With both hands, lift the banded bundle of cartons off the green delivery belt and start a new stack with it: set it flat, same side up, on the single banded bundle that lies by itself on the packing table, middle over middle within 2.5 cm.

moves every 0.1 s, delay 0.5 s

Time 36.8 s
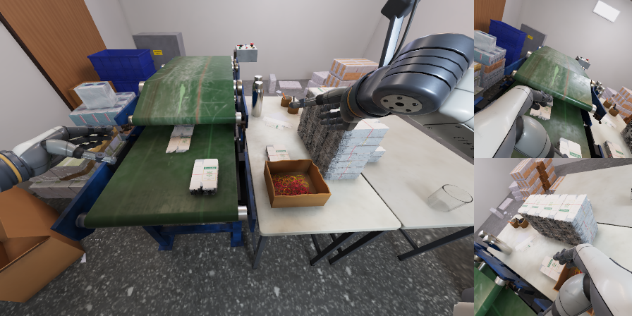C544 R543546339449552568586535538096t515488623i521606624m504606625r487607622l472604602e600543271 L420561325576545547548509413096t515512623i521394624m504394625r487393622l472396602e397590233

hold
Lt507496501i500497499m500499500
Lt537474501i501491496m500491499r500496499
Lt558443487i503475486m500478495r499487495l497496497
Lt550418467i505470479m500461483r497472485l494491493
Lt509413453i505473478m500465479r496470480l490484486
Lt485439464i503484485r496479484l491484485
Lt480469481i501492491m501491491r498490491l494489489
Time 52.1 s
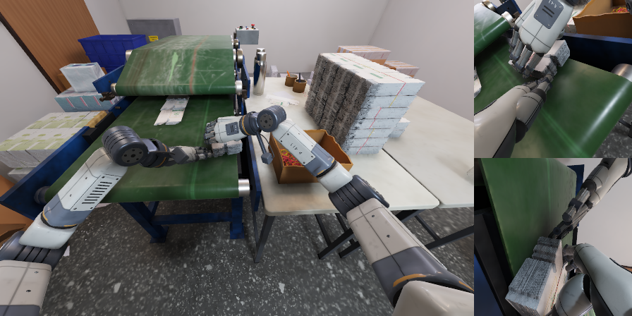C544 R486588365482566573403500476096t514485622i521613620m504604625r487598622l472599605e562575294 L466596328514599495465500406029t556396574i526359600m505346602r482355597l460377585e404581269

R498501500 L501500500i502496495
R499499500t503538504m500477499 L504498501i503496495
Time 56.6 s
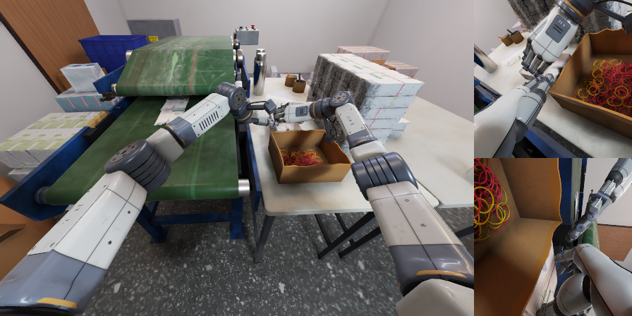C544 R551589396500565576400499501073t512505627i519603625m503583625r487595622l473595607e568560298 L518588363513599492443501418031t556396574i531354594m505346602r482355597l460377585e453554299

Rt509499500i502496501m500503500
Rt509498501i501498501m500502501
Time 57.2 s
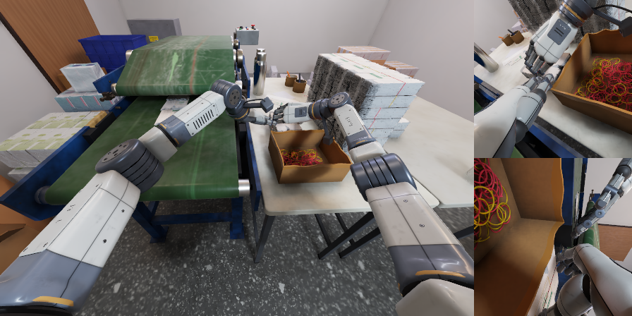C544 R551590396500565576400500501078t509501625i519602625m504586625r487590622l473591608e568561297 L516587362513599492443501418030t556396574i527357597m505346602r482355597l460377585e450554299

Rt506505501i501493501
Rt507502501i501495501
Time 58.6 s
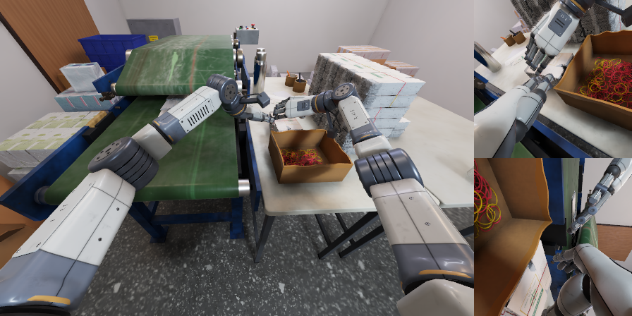C544 R551583395501566575400500501092t509494624i520605624m504597625r487599622l473598606e568558297 L514583361513599492443500418030t556396574i527357597m505346602r482355597l460377585e447553299

R500483485r500501500l499504496 L487488482
R500491489 L490494487
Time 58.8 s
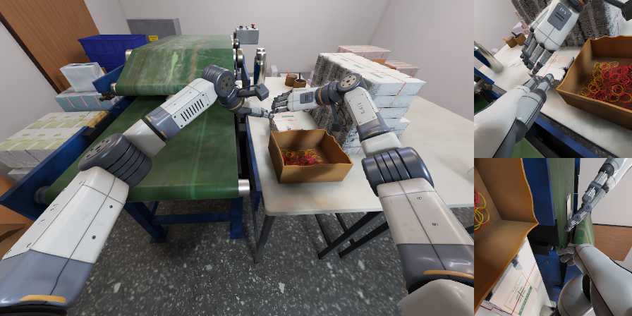C544 R551575393501566575400500501096t512479618i521620615m504615620r487615616l473611597e571556296 L512577359513599492443501418030t556396574i527357597m505346602r482355597l460377585e445551299

L495498493
R500500499l500501499
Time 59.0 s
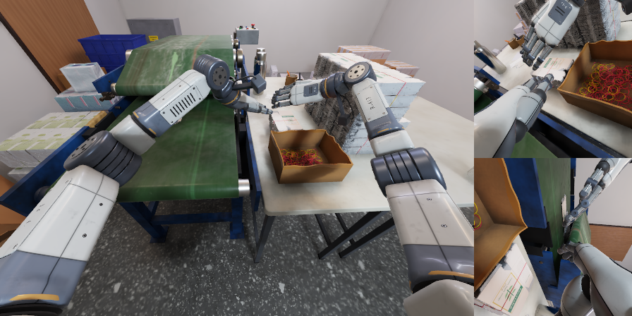C544 R551568390501566575400500501096t513474615i521620615m504620617r487620613l473613596e574555295 L509572355513599492443501418030t556396574i527357597m505346602r482355597l460377585e441549299

hold
hold
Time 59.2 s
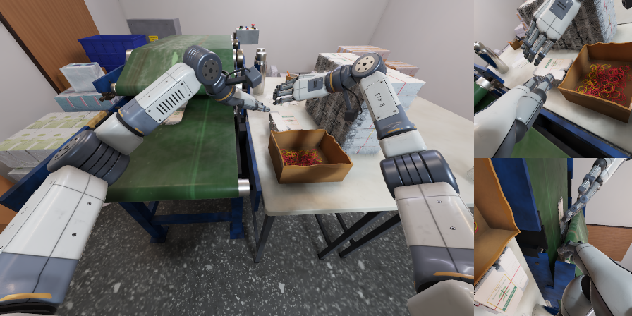C544 R551563386501566575400500501096t515473614i521621614m504621615r487622612l472616593e577555293 L505568350513599492443501418030t556396574i527357597m505346602r482355597l460377585e436548298

hold
R500500500
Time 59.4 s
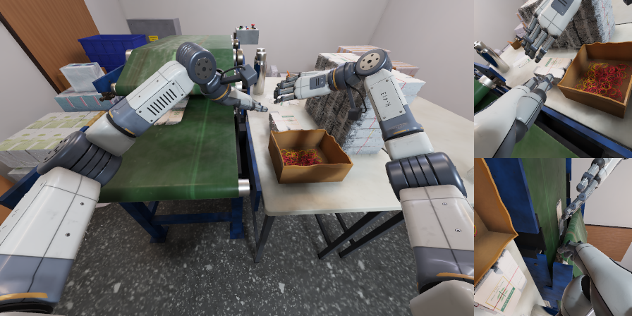C544 R551562384501566575400500501096t515472614i521621614m504621615r487622612l472617592e579555292 L504567348513599492443501418030t556396574i527357597m505346602r482355597l460377585e433548297

L500499500
hold
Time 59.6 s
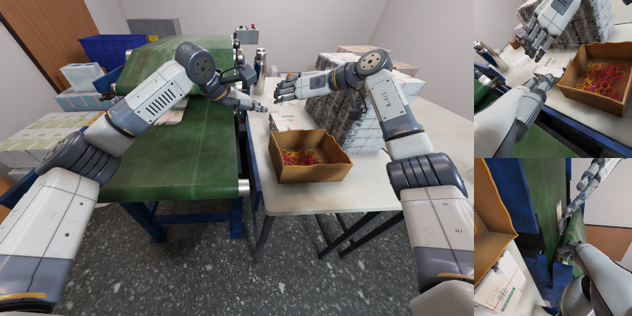C544 R551562384501566575400500501096t515473614i521621614m504621615r487622612l472618591e579555292 L504567347513599491443500418030t556396574i527357597m505346602r482355597l460377585e432548297

hold
hold
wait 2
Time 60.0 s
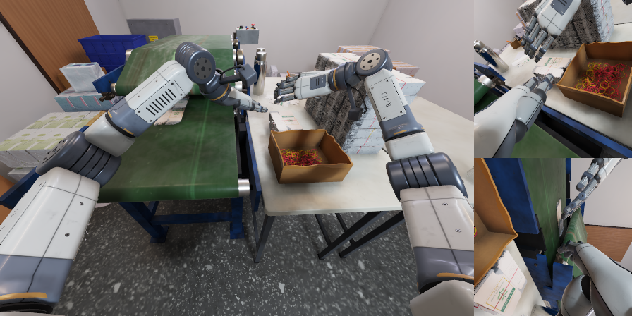C544 R551562384501566575400500501096t515473614i521621614m504621615r487622612l472618591e579555292 L504567347513599491443500418030t556396574i527357597m505346602r482355597l460377585e432548297

hold
hold
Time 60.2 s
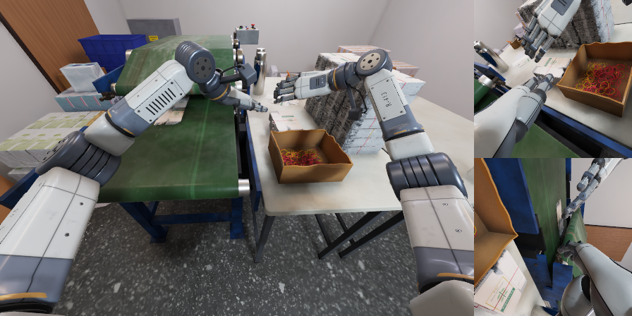C544 R551562384501566575400500501096t515473614i521621614m504621615r487622612l472618591e579555292 L504567347513599491443500418030t556396574i527357597m505346602r482355597l460377585e432548297

hold
hold
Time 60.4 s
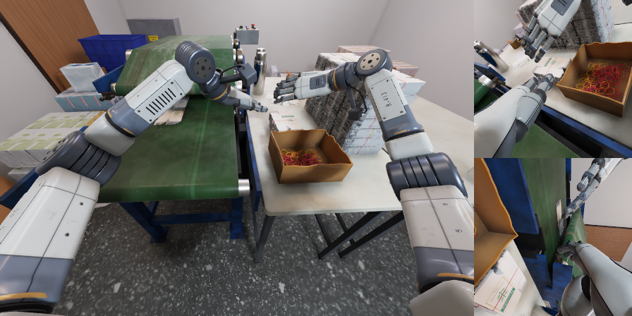C544 R551562384501566575400500501096t515473614i521621614m504621615r487622612l472618591e579555292 L504567347513599491443500418030t556396574i527357597m505346602r482355597l460377585e432548297

hold
hold
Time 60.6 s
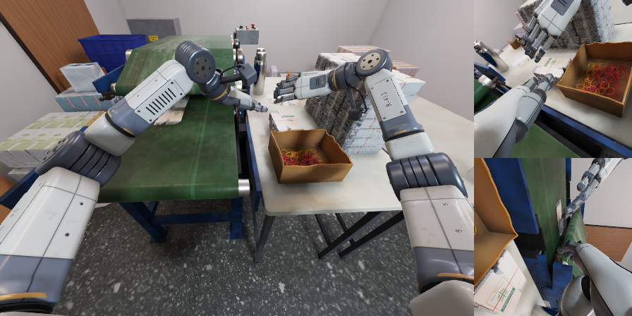C544 R551562384501566575400500501096t515473614i521621614m504621615r487622612l472618591e579555292 L504567347513599491443500418030t556396574i527357597m505346602r482355597l460377585e432548297

hold
hold
